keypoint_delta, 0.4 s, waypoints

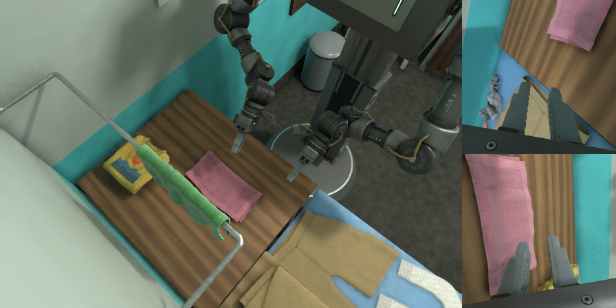R -2 956 515, -40 60 -69, -30 -80 -52, 22. L 180 956 408, -57 59 -57, 30 80 52, 22. Base. Camera 1882, -2 89 46, 100 2 0

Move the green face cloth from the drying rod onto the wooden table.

R460411449486513516459460500 L422409420492515522465463505
